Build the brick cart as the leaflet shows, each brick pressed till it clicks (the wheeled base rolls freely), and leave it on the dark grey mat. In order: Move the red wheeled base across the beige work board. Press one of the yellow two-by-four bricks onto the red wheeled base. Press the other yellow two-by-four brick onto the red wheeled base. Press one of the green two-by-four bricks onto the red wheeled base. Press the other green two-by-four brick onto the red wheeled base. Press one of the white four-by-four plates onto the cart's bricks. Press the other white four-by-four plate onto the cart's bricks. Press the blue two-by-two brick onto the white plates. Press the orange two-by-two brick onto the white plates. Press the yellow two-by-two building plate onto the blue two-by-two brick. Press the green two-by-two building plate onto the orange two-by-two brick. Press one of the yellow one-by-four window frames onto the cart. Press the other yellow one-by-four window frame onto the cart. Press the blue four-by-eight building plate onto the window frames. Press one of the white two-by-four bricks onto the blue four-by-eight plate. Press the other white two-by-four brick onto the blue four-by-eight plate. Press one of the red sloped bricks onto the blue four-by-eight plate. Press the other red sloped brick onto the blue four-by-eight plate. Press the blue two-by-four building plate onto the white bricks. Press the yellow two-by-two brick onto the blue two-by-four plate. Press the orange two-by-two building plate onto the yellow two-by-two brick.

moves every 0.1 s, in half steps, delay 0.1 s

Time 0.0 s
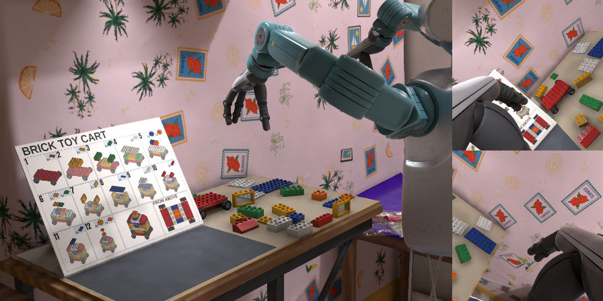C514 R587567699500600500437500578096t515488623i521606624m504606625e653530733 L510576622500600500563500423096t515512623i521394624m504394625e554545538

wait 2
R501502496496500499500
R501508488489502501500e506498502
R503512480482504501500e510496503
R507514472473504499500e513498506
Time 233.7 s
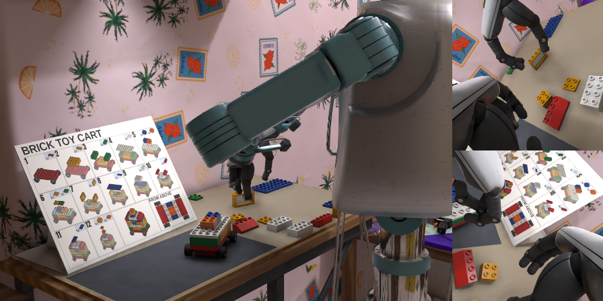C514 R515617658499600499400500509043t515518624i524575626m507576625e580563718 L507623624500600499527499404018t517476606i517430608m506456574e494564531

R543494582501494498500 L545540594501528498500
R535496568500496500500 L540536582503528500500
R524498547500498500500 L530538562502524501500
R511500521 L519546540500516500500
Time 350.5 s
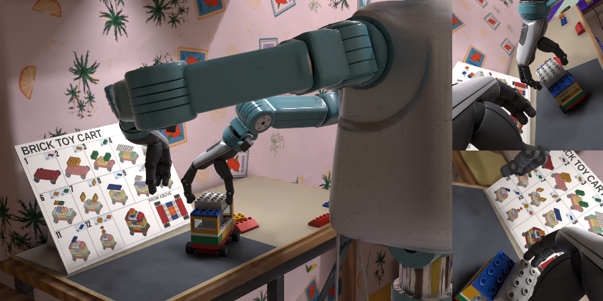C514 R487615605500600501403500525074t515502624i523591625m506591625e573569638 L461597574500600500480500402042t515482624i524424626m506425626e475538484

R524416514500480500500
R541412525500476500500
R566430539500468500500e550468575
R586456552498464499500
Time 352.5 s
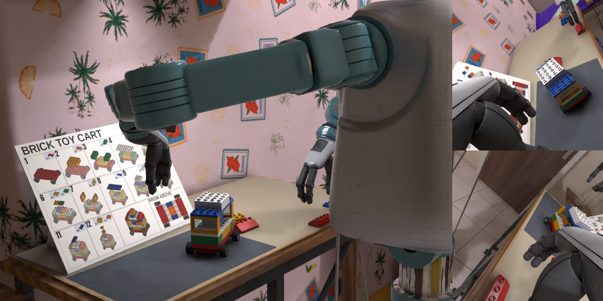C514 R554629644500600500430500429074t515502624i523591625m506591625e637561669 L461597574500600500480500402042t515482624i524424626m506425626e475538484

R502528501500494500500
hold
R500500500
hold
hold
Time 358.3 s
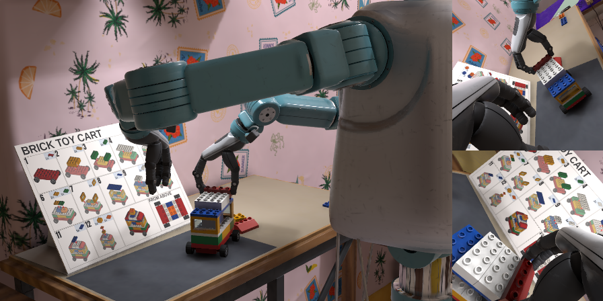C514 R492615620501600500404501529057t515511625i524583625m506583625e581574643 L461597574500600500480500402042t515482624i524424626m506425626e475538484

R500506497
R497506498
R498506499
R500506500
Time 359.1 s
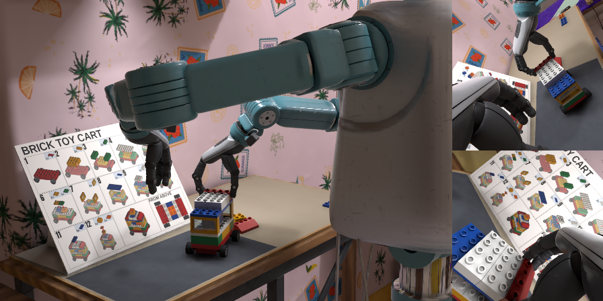C514 R491616619501600500404501529057t515511625i524583625m506583625e581575642 L461597574500600500480500402042t515482624i524424626m506425626e475538484

R502530501500500500500
R502536504t504541489i498480497m500482496
R502532504
hold
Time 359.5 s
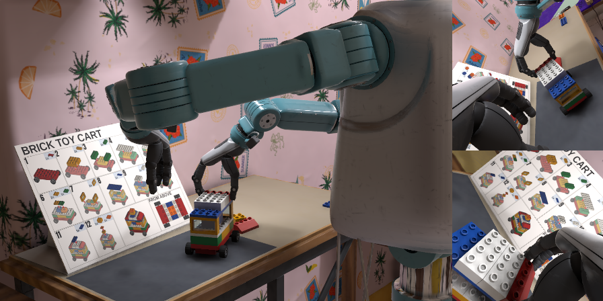C514 R491618619499600500404499529057t515510624i524582625m506582624e582576642 L462597574499600500480500402042t515482624i524424626m506425626e475538484

R502518504
R503510505
R502510504
R502510501
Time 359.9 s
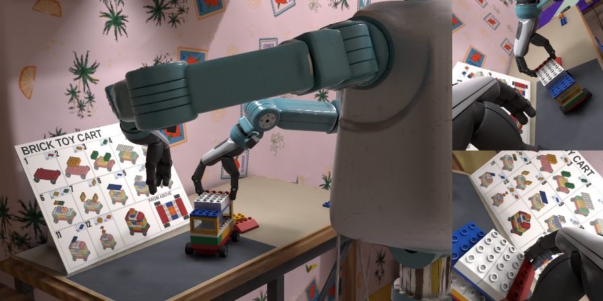C514 R491617619500600500404500529057t515510624i524582625m507582624e582576642 L461597574500600500480500402042t515482624i524424626m506425626e475538484

hold
R502510501
L499500502
hold
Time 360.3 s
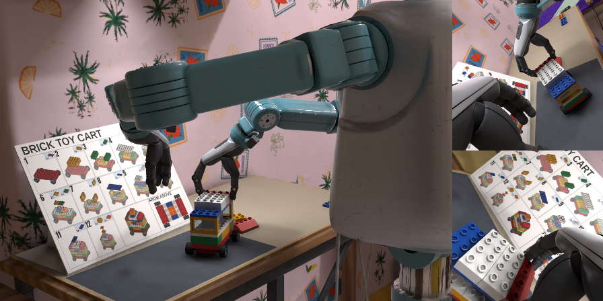C514 R491617619500600500404500529057t515510624i524582625m507582625e582576642 L461597574500600500480500402042t515482624i524424626m506425626e475538484

hold
R500500500500500500500
hold
hold
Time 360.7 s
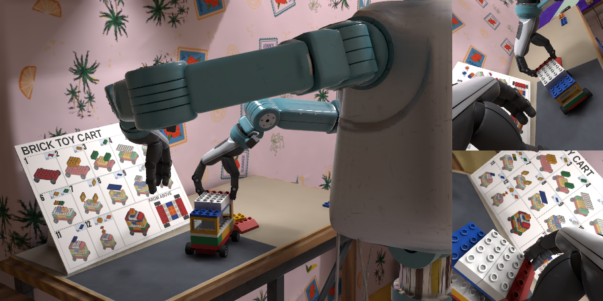C514 R491617619500600500404500529057t515510624i524582625m507583625e582576642 L461597574500600500480500402042t515482624i524424626m506425626e475538484

hold
Rt502529495i499486499m499487498
Rt500509500i500496500m500496500
Rt500499500i500501500m500501500
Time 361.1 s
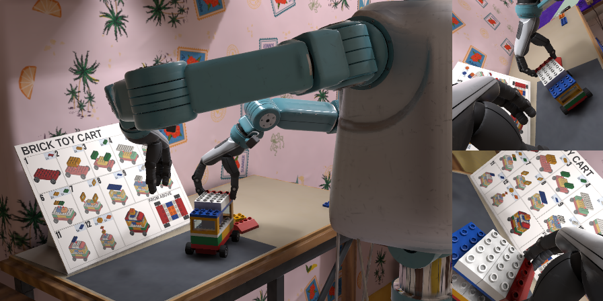C514 R491617619499600500404499529057t515510624i524583625m507583625e582576642 L461597574500600500480500402042t515482624i524424626m506425626e475538484

Rt500499500i500501500m500501500
Rt500499500i500502500m500502500
Rt500498500i500502500m500502500
Rt500493500i500506500m500506500
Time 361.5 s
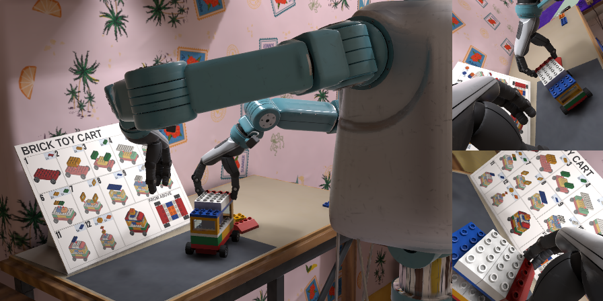C514 R491617619499600500404500529062t515507624i524585625m507585625e582576642 L461597574500600500480500402042t515482624i524424626m506425626e475538484

Rt500492500i500509500m500509500
Rt500495500i500506500m500507500
Rt500499500i500502500m500502500
hold
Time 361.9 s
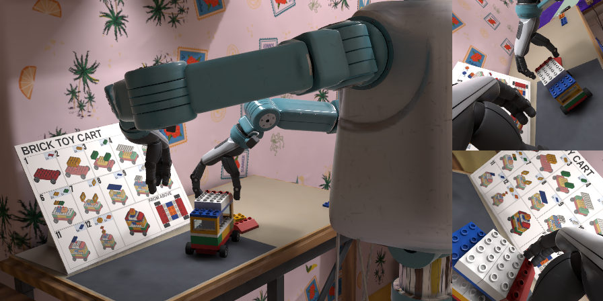C514 R491617619500600500404500529076t515501624i524592625m507592625e582576642 L461597574500600500480500402042t515482624i524424626m506425626e475538484

Rt501501500
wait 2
R500496503500496500500t500501500
R507476511501484498500
R517458521501470498500
R530460534500456500500
R538474548500446500500
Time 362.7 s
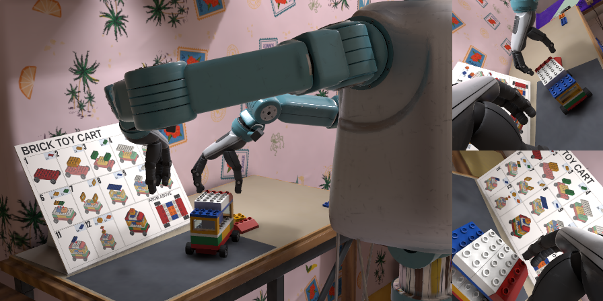C514 R493613621500600500402500518075t515502624i524592625m507592625e583573646 L461597574500600500480500402042t515482624i524424626m506425626e475538484

R549494561498442499500
R552516564498440499500
R543542552497440500500
R528562535497442500500
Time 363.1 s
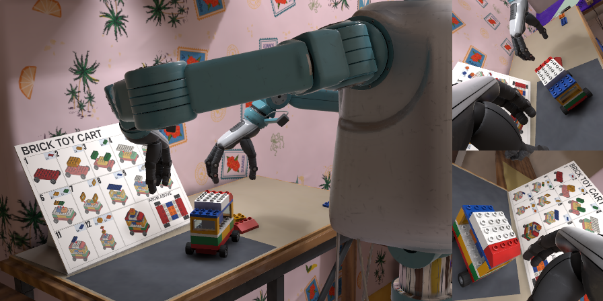C514 R502611632500600501403500477075t515502624i524592625m507592625e595568658 L461597574500600500480500402042t515482624i524424626m506425626e475538484

R514578518500444500500
R505584507500448500500
R503576502500456500500
R503560502502466501500
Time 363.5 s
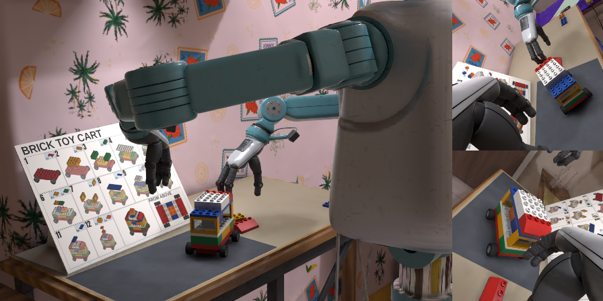C514 R506626637500600499420500440075t515502624i524592625m507592625e594570657 L461597574500600500480500402042t515482624i524424626m506425626e475538484

R502534501502480501500
hold
hold
R500502500
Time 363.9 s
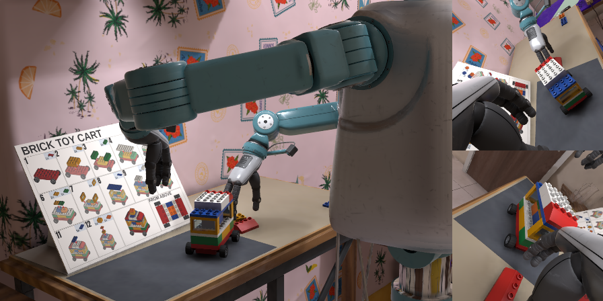C514 R507634638500600499430499428075t515502624i524592625m507592625e590572653 L461597574500600500480500402042t515482624i524424626m506425626e475538484

R504520501501500498500
R508536499501498498500
R507540498
R503532500
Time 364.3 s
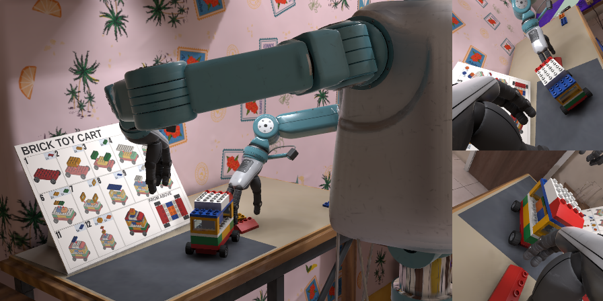C514 R507638638500600500431500428075t515502624i524592625m507592625e590573652 L461597574500600500480500402042t515482624i524424626m506425626e475538484

R500520500
hold
hold
hold
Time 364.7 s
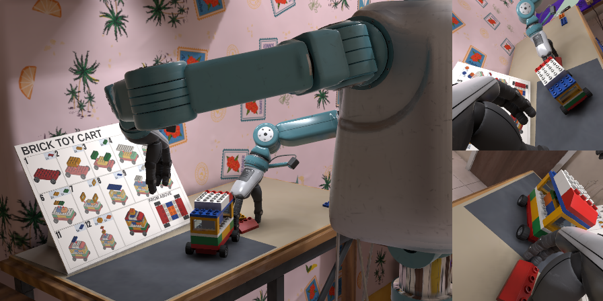C514 R508643637500600500431500428075t515502624i524592625m507592625e589575650 L461597574500600500480500402042t515482624i524424626m506425626e475538484

Rt500505500i500495500m500495500
hold
Rt500505500i500495500m500495500
Rt500505500i500495500m500495500
Rt500505500i500495500m500495500
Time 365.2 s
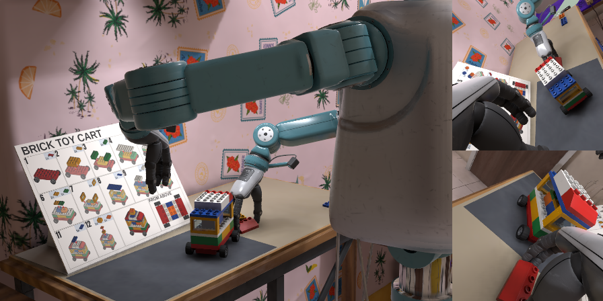C514 R508643637500600500431500428065t515507624i524587625m507587625e590575650 L461597574500600500480500402042t515482624i524424626m506425626e475538484

Ri500495500m500495500
Rt500501500i499500500m499500500
Rt500515499i499494500m499494499
Rt502530496i499487499m499487498
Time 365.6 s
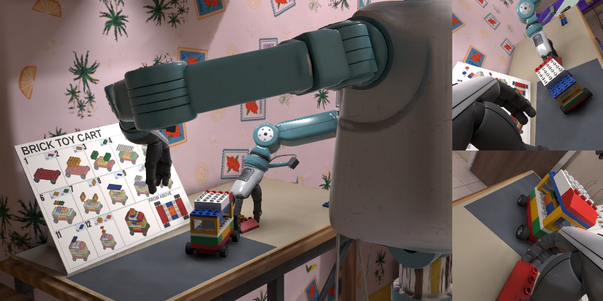C514 R508643637500600500431500428061t515508624i524584625m506584625e590575650 L461597574500600500480500402042t515482624i524424626m506425626e475538484

Rt503540491i499481497m500482495
Rt503537491i499480497
Rt503539490i498478497m500479495
Ri498479497
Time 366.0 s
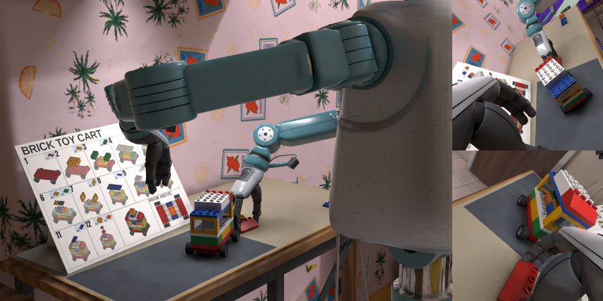C514 R508643637500600500431500428057t515511625i524583625m507583625e590575650 L461597574500600500480500402042t515482624i524424626m506425626e475538484

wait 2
R498470499500510500500
R497438498500522500500
R498410496500532500500e534472544
R499396494501536498500
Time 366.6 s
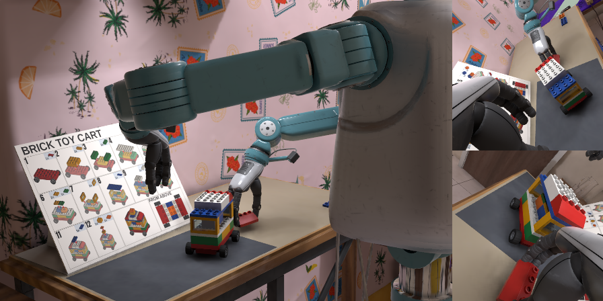C514 R507636637500600500426500433057t515511625i524583625m507583625e592574653 L461597574500600500480500402042t515482624i524424626m506425626e475538484

R497384495500540497500
R493384489498544499500
R484392472498548499500
R473406451500552497500
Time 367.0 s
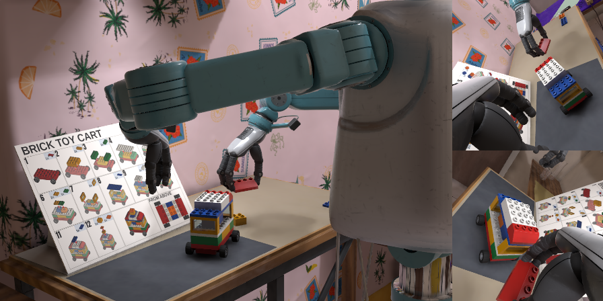C514 R507613636501600501410501457057t515511625i524583625m507583625e597566661 L461597574500600500480500402042t515482624i524424626m506425626e475538484

R458438424500550497500
R447472405500548500500
R444492397500544500500
R445498398500542500500
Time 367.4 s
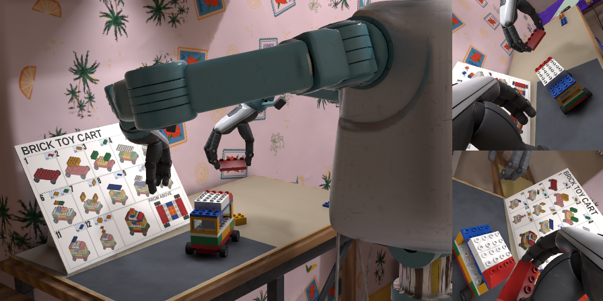C514 R499599621502600500400502492057t515511625i524583625m507583625e586564655 L461597574500600500480500402042t515482624i524424626m506425626e475538484

R451500408500540500500
R458504421500538500500e435484431
R467516438501528498500e449470452
R476524456500518500500e462470468
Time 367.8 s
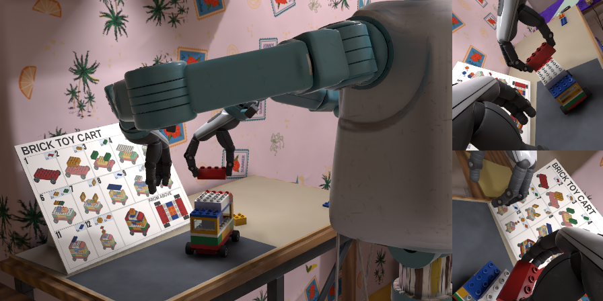C514 R488599602503600499402503521057t515511625i524583625m507583625e570564639 L461597574500600500480500402042t515482624i524424626m506425626e475538484

R487518477e481484482
R496506492500502500500e494494495
R500502500
hold
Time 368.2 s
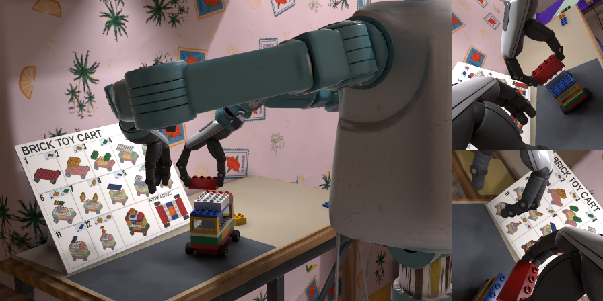C514 R485603596503600500404503529057t515511625i524583625m507583625e564559634 L461597574500600500480500402042t515482624i524424626m506425626e475538484

hold
R500530500499500504500e505502507
R500560500498498506500e509510507
R502560501
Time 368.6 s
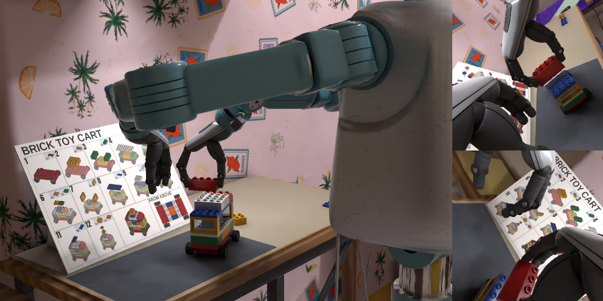C514 R484605596502600499404502529057t515511625i524583625m507583625e565560635 L461597574500600500480500402042t515482624i524424626m506425626e475538484

R502540501
R500522503
R502514501
R502508501
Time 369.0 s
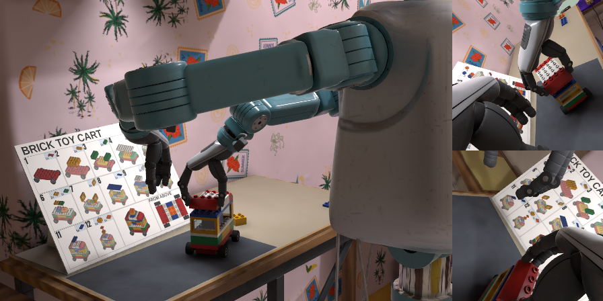C514 R485614596501600499404501528057t515511625i524583625m507583625e566563635 L461597574500600500480500402042t515482624i524424626m506425626e475538484

R500506503
R499506504
R499506504
R499506502
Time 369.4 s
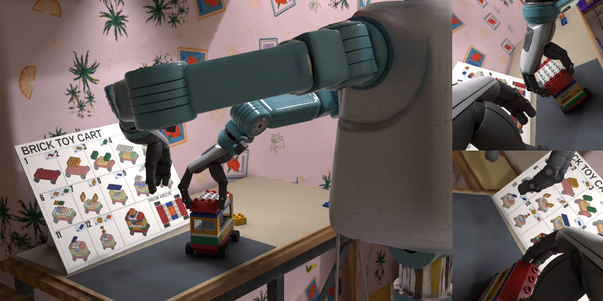C514 R485616597501600499404501528057t515511625i524583625m507583625e567563635 L461597574500600500480500402042t515482624i524424626m506425626e475538484

R500506500
hold
hold
hold
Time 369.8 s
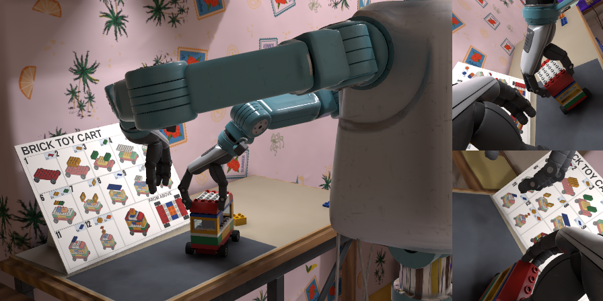C514 R485616597501600499404501528057t515511625i524583625m507583625e567564635 L461597574500600500480500402042t515482624i524424626m506425626e475538484

hold
R500514500
R502522501
R502530501t502539490i499480497m499481496
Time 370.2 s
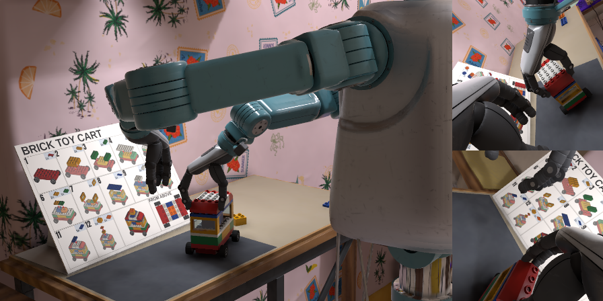C514 R485617597500600499404501528057t515511624i524583625m507583625e567564635 L461597574500600500480500402042t515482624i524424626m506425626e475538484

R502536504
hold
hold
R503520502
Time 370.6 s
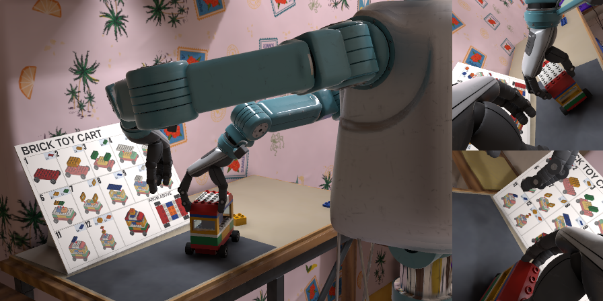C514 R484618596500600499404500528057t515510624i524582625m506582625e567564634 L462597574499600500480500402042t515482624i524424626m506425626e475538484

R503510502
R503510502
R503510502
hold
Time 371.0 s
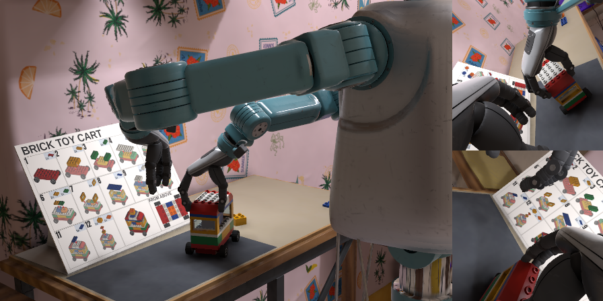C514 R484618597500600499404501528057t515510624i524582625m506582625e567564634 L461597574500600500480500402042t515482624i524424626m506425626e475539484

hold
R500500500500500500500
hold
hold
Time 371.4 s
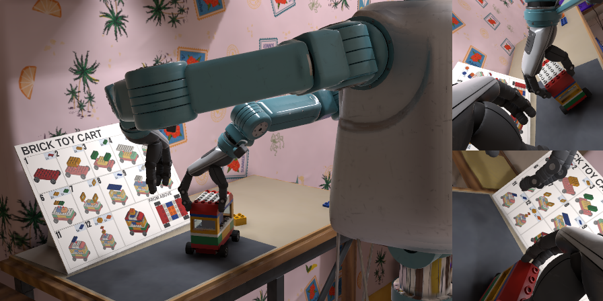C514 R485617597500600499404500529057t515510624i524582625m506582625e567564634 L461597574500600500480500402042t515482624i524424626m506425626e475538484

hold
Rt503534493i498484498m500484496
Rt501515499i499493500m500493499
Rt500499500i500501500m500500501
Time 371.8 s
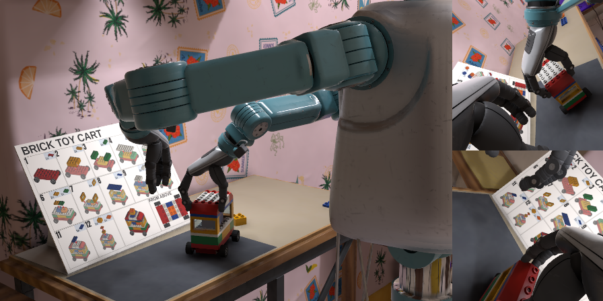C514 R484617597500600499404500529057t515510624i524582625m506582625e567564634 L461597574500600500480500402042t515482624i524424626m506425626e475538484

Rt500499500m500501500
Rt500499500i500502500m500502500
R500502500t500499500i500502500m500502500
Rt500496500i500504500m500504500
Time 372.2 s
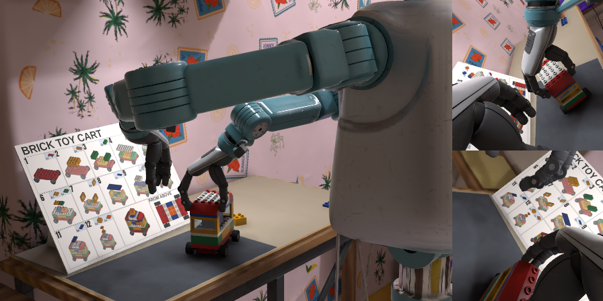C514 R484617597500600499404500529062t515507624i524584625m506584625e567564634 L461597574500600500480500402042t515482624i524424626m506425626e475538484

Rt500491500i500509500m500509500
Rt500494500i500506500m500507500
Rt500498500m500503500
hold
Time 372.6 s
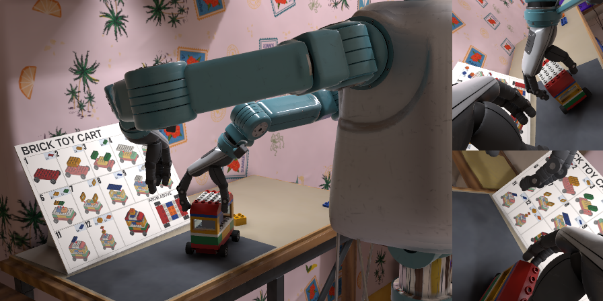C514 R484618597500600499404500529076t515500624i524591625m507592625e567565634 L461597574500600500480500402042t515482624i524424626m506425626e475538484

hold
Rt500501500
hold
R500498500
R500486500
R502468501498500499500
R503458500e492472514
R500454500e488460516
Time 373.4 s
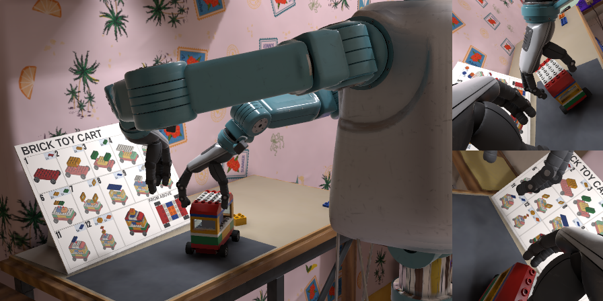C514 R485614597500600498404501528074t515502624i524591625m507591625e567563635 L461597574500600500480500402042t515482624i524424626m506425626e475538484

R500468500e489468511
hold
hold
hold
